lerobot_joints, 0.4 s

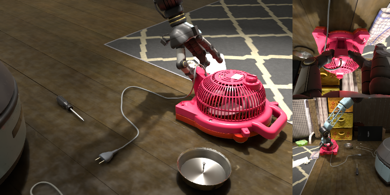R joints -8 93 32 58 89 -54 -144, 879 214 144, 34 -38 -86, 76 66 1, 31, tips 0 -29 175, 30 108 171, 0 26 177, -30 105 172. Torso joints 132. Camera 545 -824 707, 12 84 -53, 99 -14 1
{"j1.pos": -7.9, "j2.pos": 93.1, "j3.pos": 31.9, "j4.pos": 57.8, "j5.pos": 88.5, "j6.pos": -53.6, "j7.pos": -143.7, "grip.pos": 21, "thumb_x.pos": 0.0, "thumb_y.pos": -29.0, "thumb_z.pos": 174.9, "index_x.pos": 30.3, "index_y.pos": 107.6, "index_z.pos": 170.6, "middle_x.pos": 0.0, "middle_y.pos": 25.8, "middle_z.pos": 177.3, "ring_x.pos": -30.3, "ring_y.pos": 105.1, "ring_z.pos": 171.5, "t1.pos": 132.1}

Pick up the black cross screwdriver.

{"j1.pos": -6.5, "j2.pos": 90.5, "j3.pos": 30.1, "j4.pos": 64.7, "j5.pos": 84.5, "j6.pos": -50.5, "j7.pos": -141.5, "grip.pos": 11, "thumb_x.pos": 0.0, "thumb_y.pos": -6.6, "thumb_z.pos": 167.0, "index_x.pos": 30.3, "index_y.pos": 107.9, "index_z.pos": 170.0, "middle_x.pos": 0.0, "middle_y.pos": -6.9, "middle_z.pos": 163.0, "ring_x.pos": -30.3, "ring_y.pos": 94.9, "ring_z.pos": 176.0, "t1.pos": 132.2}
